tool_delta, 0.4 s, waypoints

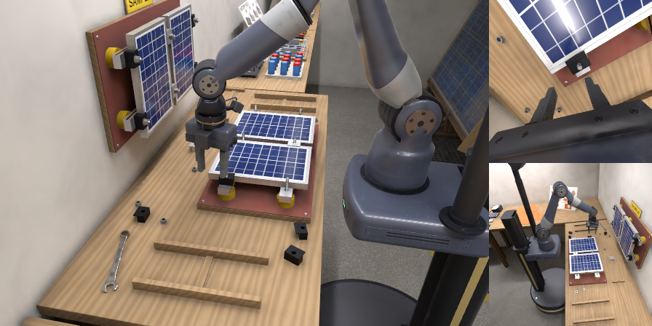R -74 498 792, -1 100 0, 90 1 -43, 50. Base. Camera 604, 0 52 86, 100 -1 0

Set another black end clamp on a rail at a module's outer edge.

R443441518499500570500 B500500500
